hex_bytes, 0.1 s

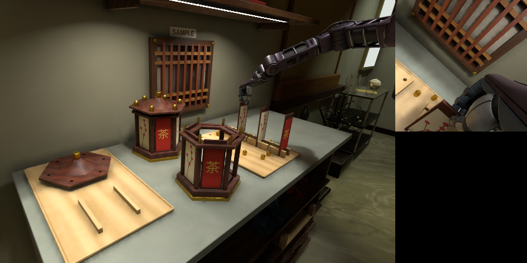R 230 260 1041, 0 100 0, -69 0 73, 2, tips 13 31 104, 20 45 105, 5 45 105, -8 34 55, -18 33 50. Base. Camera 446, 2 37 93, 100 -6 0

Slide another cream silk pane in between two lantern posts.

8008027B9800800800FFF8008008007FE7EB7F7800800800800800800800800800800800800
